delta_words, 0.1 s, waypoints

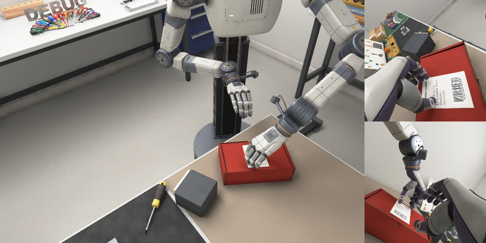R 191 705 785, 7 67 -74, 9 -74 -67, 49, tips 15 15 124, 21 79 126, 4 79 126, -12 79 122, -28 82 110. L 208 766 626, -9 100 4, 92 7 38, 42, tips 15 -19 125, 21 -75 126, 4 -77 126, -13 -76 122, -27 -77 109. Base. Camera 864, -5 68 73, 100 7 0

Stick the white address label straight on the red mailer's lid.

R left 39 up 30 away 41 tipaway 0 open 27t500486500i500513500m500513500r500512500l500511498 L left 2 up 1 away 45 tipaway 0 open 1t500499499i500500500m500501500r500500500l500500500 B500500500
